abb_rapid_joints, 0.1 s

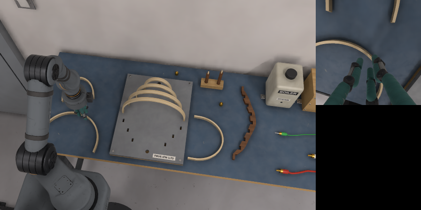R joints -56 57 44 119 -4 19 107, 472 128 40, 0 0 -100, 92 -39 0, 26. Torso joints 848. Base. Camera -140 -319 1400, 46 7 -88, 15 -99 0
MoveAbsJ [-56.5,57.2,44.3,119.1,-4.2,19.4,106.9], vmax, fine, tool0;
g_MoveTo 25.9;
Set_torso [847.7];
Set_base [0.0,0.0,0.0];

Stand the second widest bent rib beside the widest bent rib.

MoveAbsJ [-58.8,60.3,47.5,116.7,-3.9,18.4,106.8], vmax, fine, tool0;
Set_torso [849.3];
